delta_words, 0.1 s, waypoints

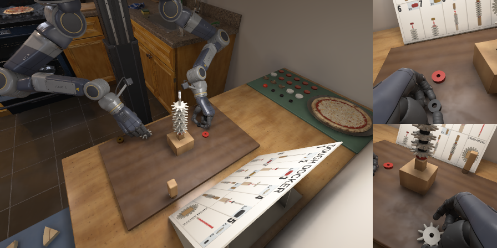R -168 536 473, 32 91 24, 60 0 -80, 30, tips 15 15 125, 15 78 126, 6 43 74, -10 40 66, -21 40 59. L 70 572 530, -27 91 -30, -74 0 67, 11, tips 18 -27 107, 18 -61 108, 7 -44 74, -10 -40 66, -22 -39 60. Base. Camera 584, 1 72 69, 100 -2 0

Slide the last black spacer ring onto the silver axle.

R up 1t500500500m501500499r500500499l499500500 L right 2 up 11 near 2 tipaway 0 close 5t499496499i500504498m500500499r500500499l501500499 B500500500
